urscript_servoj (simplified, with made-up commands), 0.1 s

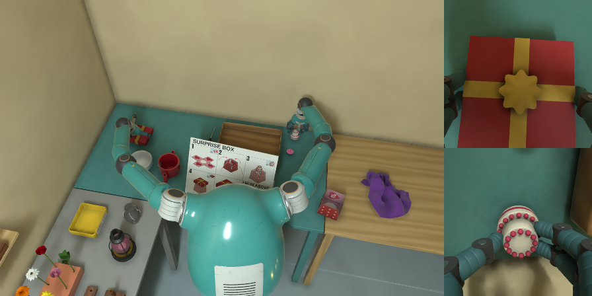R joints 96 62 -76 51 -83 75 114, 661 -394 49, 10 4 -99, 24 97 6, 29, tips 0 -23 146, 12 24 146, -12 23 146. L joints 85 65 -64 42 -75 53 -120, 716 469 34, 47 -16 -87, -32 -95 0, 108, tips 0 65 146, 12 -60 147, -12 -61 147. Torso joints 402. Base. Camera -681 77 1647, 62 -3 -79, -6 -100 -1
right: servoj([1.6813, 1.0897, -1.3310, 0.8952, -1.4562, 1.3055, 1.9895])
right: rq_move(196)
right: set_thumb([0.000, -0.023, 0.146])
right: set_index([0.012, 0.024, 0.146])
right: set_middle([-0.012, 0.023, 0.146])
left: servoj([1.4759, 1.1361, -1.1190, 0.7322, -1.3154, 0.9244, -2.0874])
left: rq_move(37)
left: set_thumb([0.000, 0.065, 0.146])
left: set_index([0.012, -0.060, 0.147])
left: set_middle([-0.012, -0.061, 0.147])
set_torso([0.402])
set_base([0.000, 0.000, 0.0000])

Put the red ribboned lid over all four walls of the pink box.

right: servoj([1.7350, 1.1648, -1.3847, 1.0130, -1.4194, 1.3163, 2.0315])
right: rq_move(226)
right: set_thumb([0.000, -0.019, 0.145])
right: set_index([0.012, 0.021, 0.146])
right: set_middle([-0.012, 0.020, 0.145])
left: servoj([1.5283, 1.2099, -1.1801, 0.8348, -1.2973, 0.9378, -2.0203])
left: rq_move(67)
left: set_thumb([0.000, 0.060, 0.147])
left: set_index([0.012, -0.055, 0.147])
left: set_middle([-0.012, -0.056, 0.147])
